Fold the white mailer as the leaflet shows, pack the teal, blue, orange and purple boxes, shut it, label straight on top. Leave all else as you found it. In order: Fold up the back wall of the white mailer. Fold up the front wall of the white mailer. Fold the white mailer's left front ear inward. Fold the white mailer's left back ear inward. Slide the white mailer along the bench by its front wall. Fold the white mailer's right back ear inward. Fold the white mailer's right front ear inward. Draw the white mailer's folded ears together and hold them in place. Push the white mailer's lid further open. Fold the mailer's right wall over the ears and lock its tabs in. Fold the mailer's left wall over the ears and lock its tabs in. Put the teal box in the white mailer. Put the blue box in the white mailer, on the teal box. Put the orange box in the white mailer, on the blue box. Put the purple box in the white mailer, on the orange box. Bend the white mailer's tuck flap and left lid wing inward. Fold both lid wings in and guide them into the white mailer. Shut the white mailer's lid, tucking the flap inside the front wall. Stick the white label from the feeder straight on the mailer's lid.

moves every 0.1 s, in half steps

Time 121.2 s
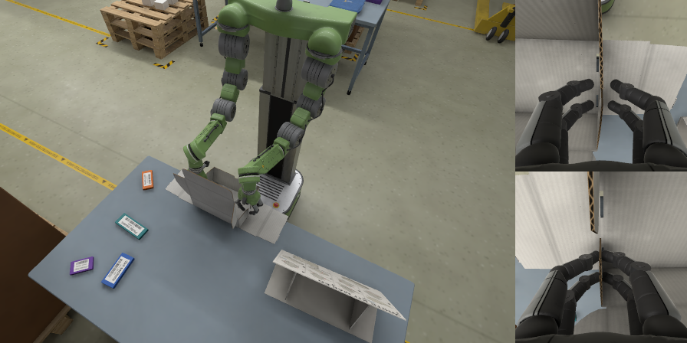C553 R434777424492599486589501454000t518493646i518506646m482506645r482493645e464723506 L495776403500600500589500454023t519520645i518482645m482481645r482519645e540722466

L500526502500500500500m500502501
L498516504t500495500
Lt500495500i500504500m500504500r500496500
L498502504t500497499i500504499m500504499r500496499
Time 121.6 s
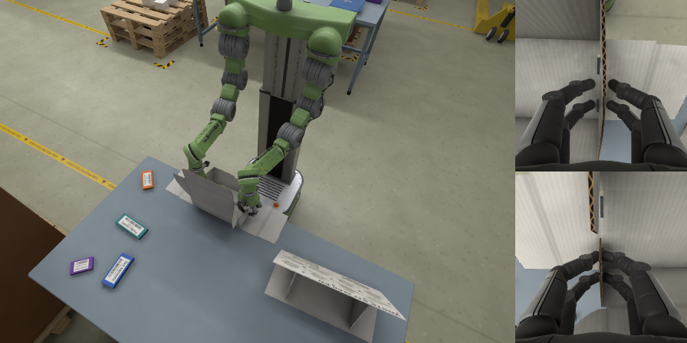C553 R434777424492599486589501454000t518493646i518506646m482506645r482493645e464723506 L495780404500600500589500454016t519516647i518484646m482484646r482516646e540723466

Lt500488496i500517494m500517494r500484494
L498500502t500498499i500502499m500502499r500498499
Lt500491497i500512495m500512495r500488495
Lt500504502i500493503m500493503r500506503
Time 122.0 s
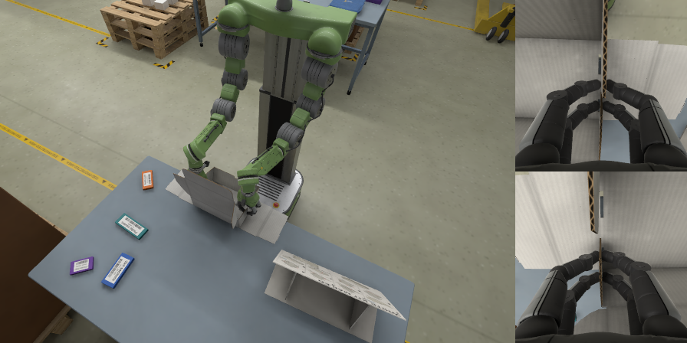C553 R434777424492599486589501454000t518493646i518506646m482506645r482493645e464723506 L494780404500600500589500454000t519510644i518493643m482492643r482508643e540723466

hold
Lt500505503i500491504m500492504r500507504
Lt500500501i500499501m500499501r500500501
Lt500495500i500504500m500504500r500495500
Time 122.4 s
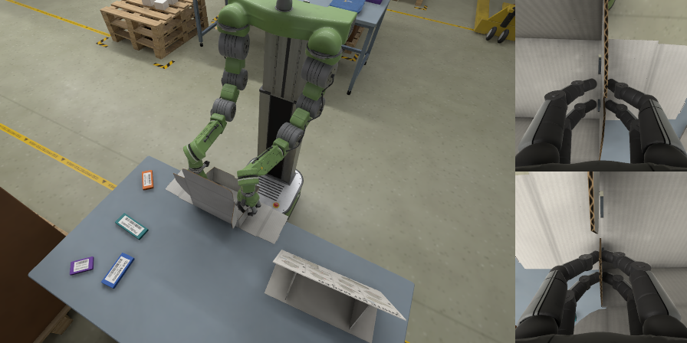C553 R434777424492599486589501454000t518493646i518506646m482506645r482493645e464723506 L494780404500600500589500454011t519513647i518486647m482486647r482514647e540723466

Lt500494500m500506500
Ri499477486m499483493r499519491 Lt500494500i500505500m500505500r500494500
Lt500495500i500505500m500505500r500495500
Lt500495500i500505500m500506500r500495500
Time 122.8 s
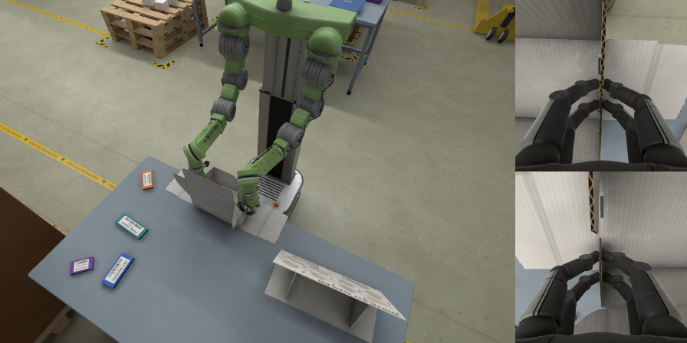C553 R434777424492599486589501454000t518493646i518506646m482506645r482493645e464723506 L494780404500600500589500454000t519507647i518491647m482491647r482508647e540723466

Lt500496498i500505498m500506498r500495498
Lt500490495i500514493m500514493r500486493
Lt500485491i500522487m500521487r500478487
Lt500484491i500523487m500522487r500477487
Li500522488m500521488
Lt500485492r500479488
Rt501517491i499476486m499482492r499518492
hold
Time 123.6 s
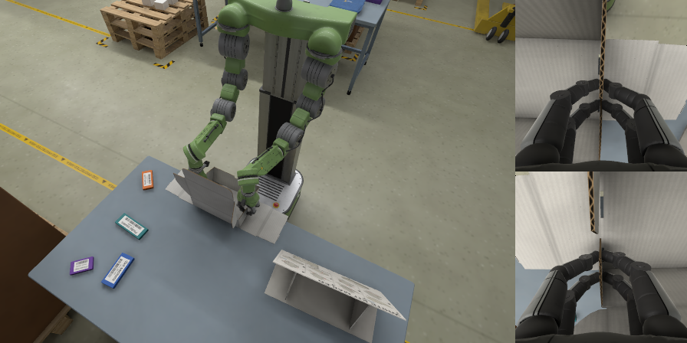C553 R434778424492599486589501454000t518493646i518506646m482507645r482493645e464723506 L494780404500600500589500454000t519506646i518493646m482493646r482507646e540723466

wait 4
L500498502
Ri499476486m499483493r499518492
hold
hold
R500498502500500500500
hold
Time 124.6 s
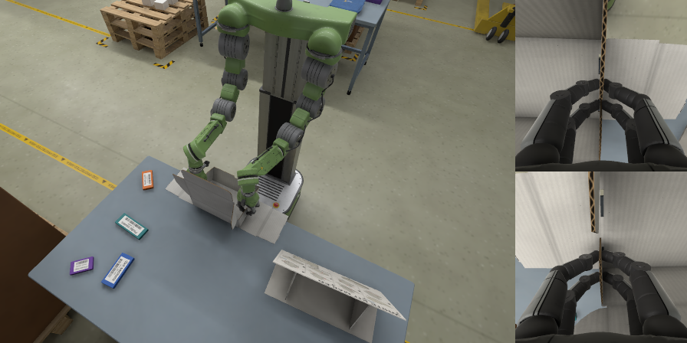C553 R434777424492599485589501454000t519493646i518506646m482507646r482493645e464723506 L494780404500600500589500454000t519506646i518493646m482494646r482507646e540723466

R502502502i499476486m499482492r499518492
L500500502
R500498502500500500500
hold
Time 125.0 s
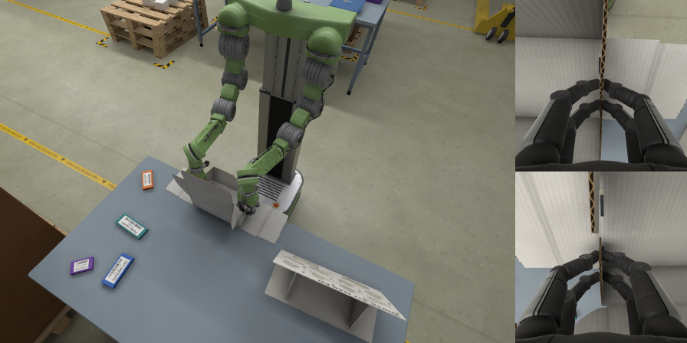C553 R434777424492599485589501454000t519493646i518506646m482507646r482493646e464723507 L494780404500600500589500454000t519506646i518493646m482494646r482507646e540723466

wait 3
Rt500509496i500487494m499490496r499509496
Rt500501500i500499500m500499500r500501500
Rt500499500i500501500m500501500r500499500
Rt500499500i500501500m500502500r500499500
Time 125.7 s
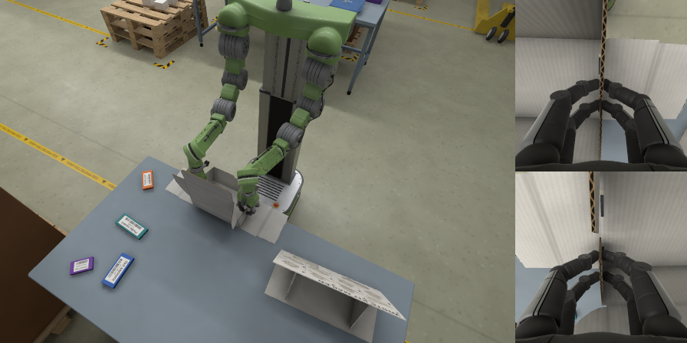C553 R434777424492599485589501454001t518491647i518508647m482509647r482492646e464723507 L494780404500600500589500454000t519506646i518493646m482494646r482507646e540723466

Rt500498499i500502499m500502499r500498499
Rt500498499i500502499m500502499r500497499
Rt500491500i500509500m500508500r500490500
Rt500487500i500514500m500513500r500487501
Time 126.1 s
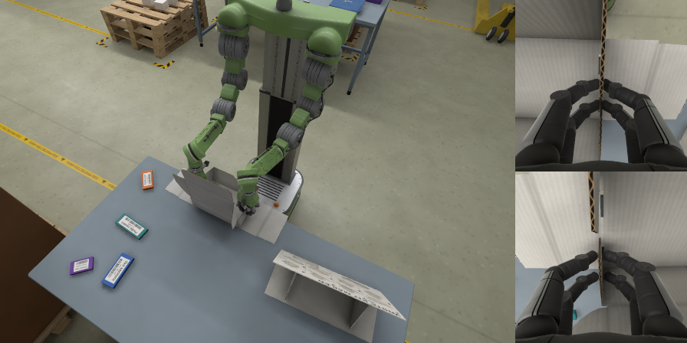C553 R434777424492599485589501454007t518488646i518511646m482511646r482489645e464723506 L494780404500600500589500454000t519506646i518493646m482494646r482507646e540723466

hold
Rt500494500
Rr500497500
hold
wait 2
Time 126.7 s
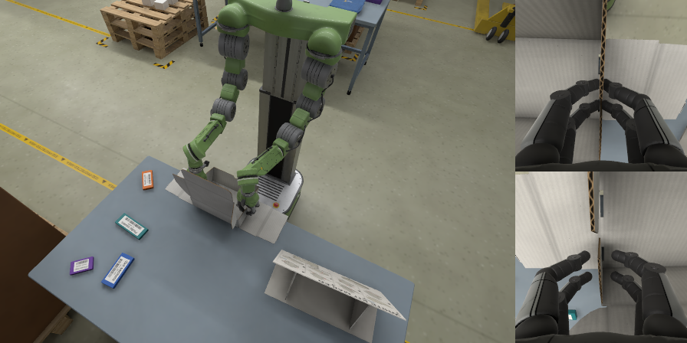C553 R434777424492599485589501454030t518477646i518523646m482523646r482477646e464723506 L494780404500600500589500454000t519506646i518493646m482494646r482507646e540723466

R504498504
R505498507504500498500 L500502500
R505480509504498496500 L498506500
R503450506 L496512498
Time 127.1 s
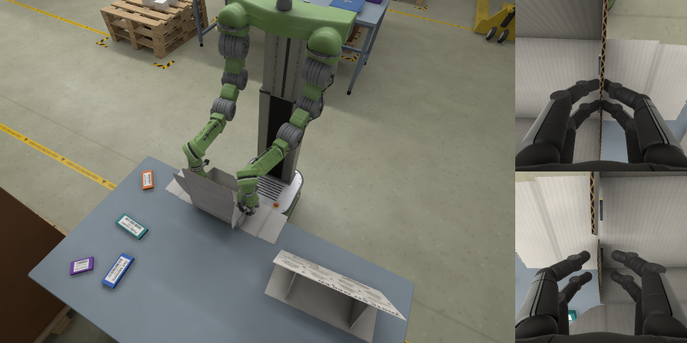C553 R435775425493599487589500454030t518477646i518523646m482523646r482477646e464722506 L494781404500600500589500454000t519506646i518493646m482494646r482507646e539723466

R501428506498500502500 L494518499t500486492i500522487m500520489
R499416508491500505500 L492526503
R499420514483500509500 L490530505
R498428518477500512500 L487528507
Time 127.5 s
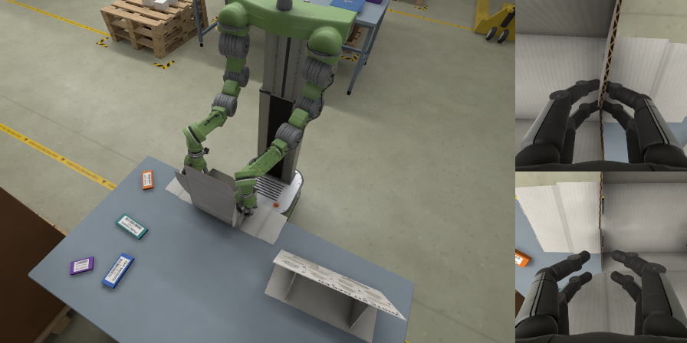C553 R435759427489597480589500454030t518477646i518523646m482523646r482477646e465719510 L491783403500600499589500454000t518506646i518493646m482494645r482507645e538723465

R498440518475500514500 L489528509i500521489m500520489
R497452514477500512500 L489528511
R497468510485500509500 L491532511
R497484506491500505500 L493538509
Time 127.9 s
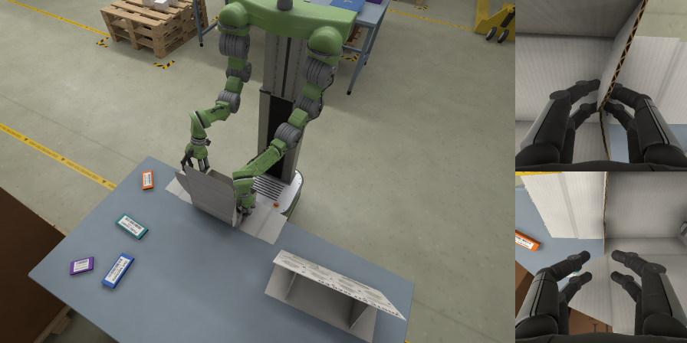C553 R434747430481591463589501454030t518477646i518523646m482523646r482477646e468722519 L489785404500600499589500454000t518506646i518493646m482496643r482509645e537724465

R500494500 L497540508
L501540508
R500498500 L501538508
hold
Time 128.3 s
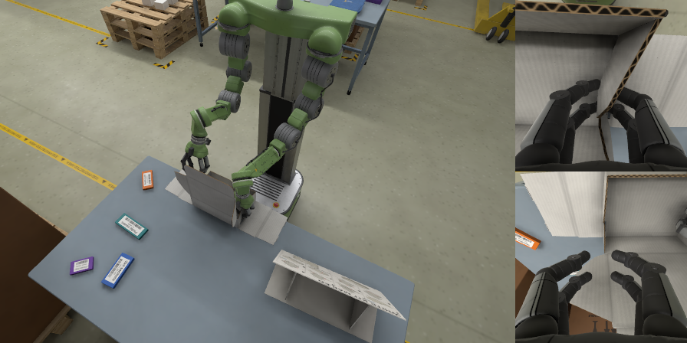C553 R434746431480591462589500454030t518477646i518523646m482523646r482477646e468722520 L488787404500600498589499454000t518506646i518493645m482495643r482509645e537724465

hold
hold
hold
hold
R496502496
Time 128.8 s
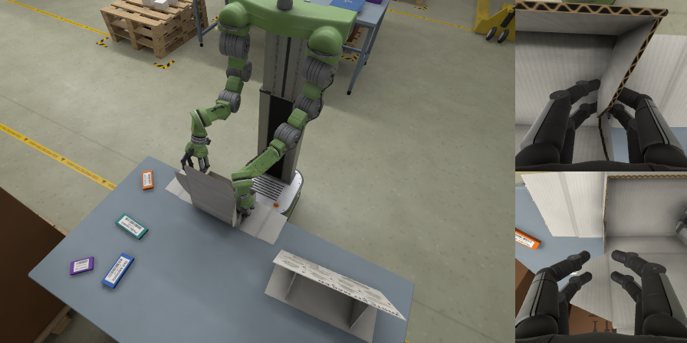C553 R434747431480591462589500454030t518477646i518523646m482523646r482477646e468722520 L488787404500600498589499454000t518506646i518493645m482495643r482509645e536724465

R497504494
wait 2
R498502498
hold
R488502481500502500500
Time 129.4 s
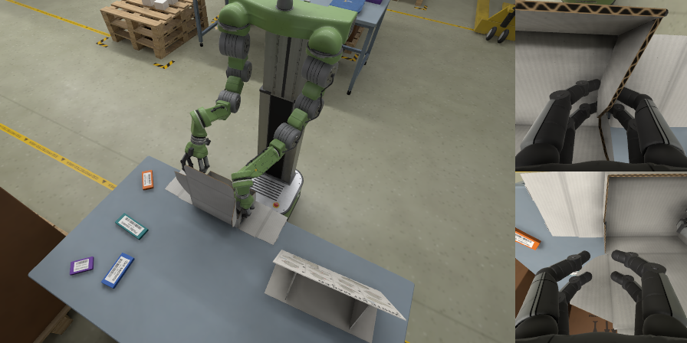C553 R434747431480591463589501454030t518477646i518523646m482523646r482477646e468723520 L488787404500600498589499454000t518506646i518493645m482495643r482508645e536724465

R472502451
R462506432500502500500
R462510430
R466514437
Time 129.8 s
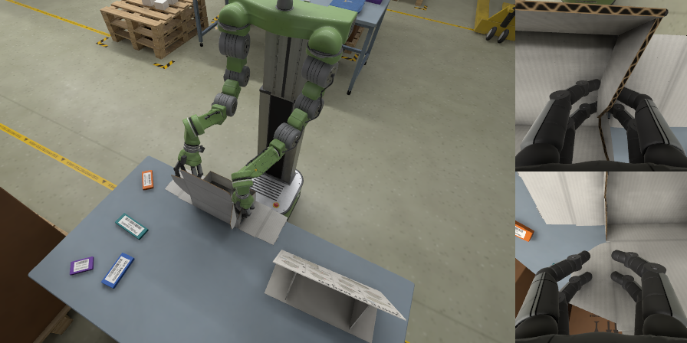C553 R427748419480591463588501453030t518477646i518523646m482523646r482477646e464719509 L488787404500600498589499454000t518506646i518493645m482495643r482509645e536724465

R469514443
R474514452m500500501
R481510462r500499501
R488508475
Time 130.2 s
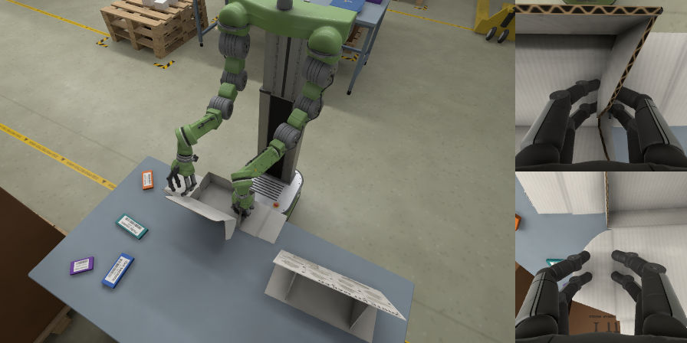C553 R422750409480591463588500453030t518477646i518523646m482523646r482477646e460716501 L488787404500600498589500454000t518506645i518493645m482495643r482509645e536724465

R493504487
hold
R498502496
R500502498
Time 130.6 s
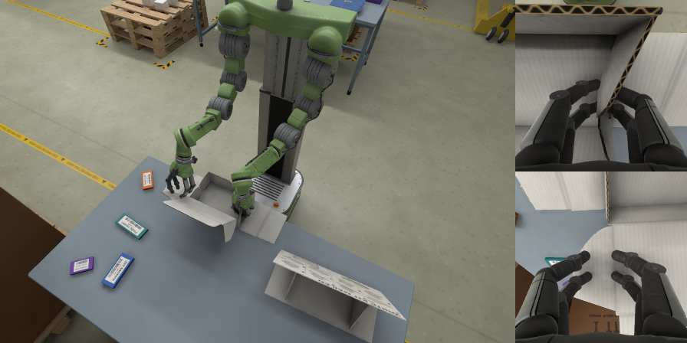C553 R421750408480590463588501453030t518477646i518523646m482523647r482477647e460716500 L488787404500600498589500454000t518506645i518493645m482495643r482509645e536724465

R502502500r500499500
R507500513
R517496532
R527494553502502500500m500499500
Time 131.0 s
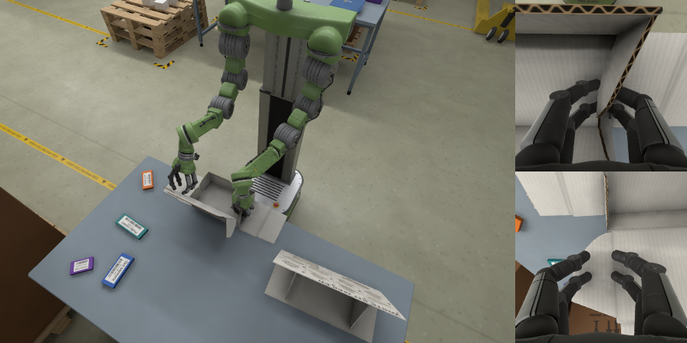C553 R424749413479590462588501453030t518477646i518523646m482523647r482477647e461718503 L488787404500600499589500454000t518506645i518493645m482495643r482509645e536724465

R534494573502504500500
R532498587504508500500t500494500i500506500m500506500r500493500
R524506592506514501500t500489500i500511500m500512500r500489500e526524573
R512516595508520503500t500484500i500516500m500517500r500484500e524522570
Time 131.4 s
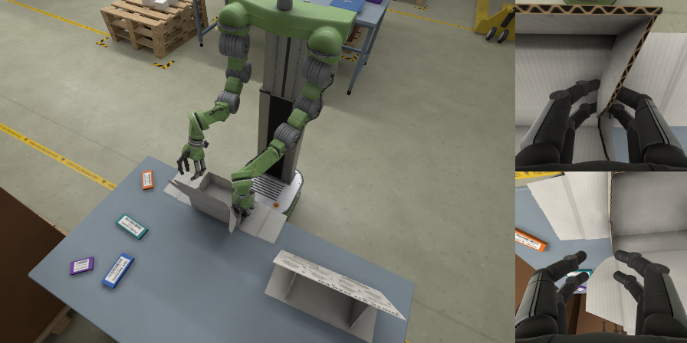C553 R430749433475591465584502446045t518469647i518530646m482530647r482470647e467723518 L488787404500600498589500454000t518506645i518493645m482495643r482509645e536724464

R499524596510526503500t500483500i500518500m500518500r500483500e524518568
R493530598512530503500e522514566
R493532598512532503500
R493532598512532505500
